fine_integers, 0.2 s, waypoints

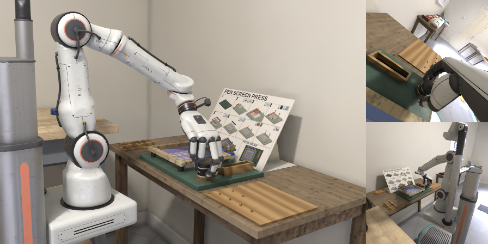R 388 -197 46, -1 0 -100, -13 -99 0, 52, tips 21 30 177, 34 103 178, 9 103 178, -14 58 90, -31 56 80. Base. Camera -494 -1095 455, 64 74 -20, 76 -65 3
38845,-19693,4581,-31341,1982,223,5186,2125,2960,17663,3398,10253,17806,897,10300,17790,-1381,5751,8993,-3062,5623,8026,0,0,0

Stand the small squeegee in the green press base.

38793,-19683,6498,-31345,1986,207,5195,2142,2973,17665,3393,10229,17805,893,10321,17786,-1388,5771,9277,-3008,5573,8308,6,9,1
